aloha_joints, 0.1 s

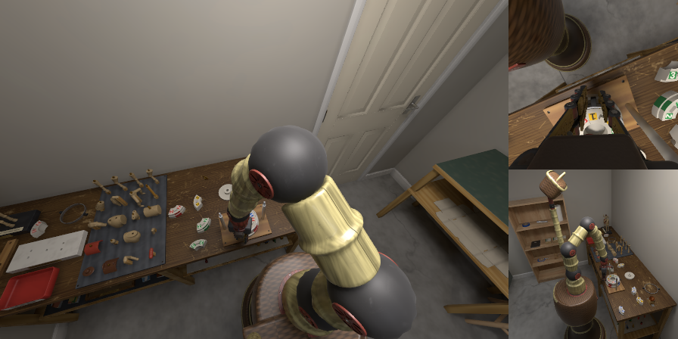R joints -28 0 45 120 6 15 -138, 324 169 900, -2 2 -100, 32 95 2, 25. Torso joints 282. Base. Head -13 52. Camera 48 177 1766, 60 -14 -79, -23 -97 0
[-0.497, -0.006, 0.789, 2.089, 0.106, 0.269, -2.417, 0.19, 0.282, 0.000, 0.000, 0.000, -0.235, 0.909]

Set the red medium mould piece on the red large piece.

[-0.498, -0.021, 0.778, 2.098, 0.101, 0.286, -2.411, 0.19, 0.282, 0.000, 0.000, 0.000, -0.235, 0.909]
